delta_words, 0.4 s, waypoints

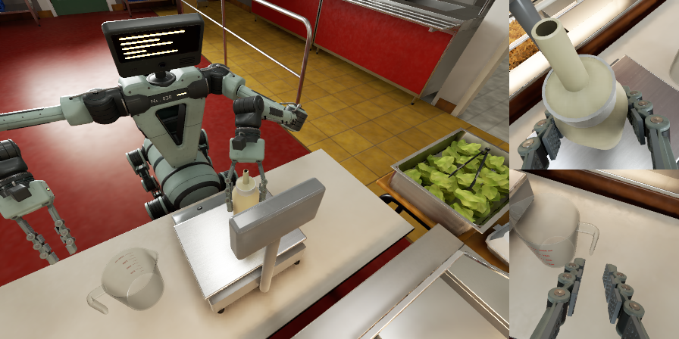R -423 548 256, 45 72 -53, -78 3 -63, 26. L -4 500 359, 0 68 -73, -100 1 1, 62. Camera 1460, 3 72 69, 100 -4 0

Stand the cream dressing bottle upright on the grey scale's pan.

R right 0 tipaway 0 L left 14 up 1 near 5 cw 1 close 8
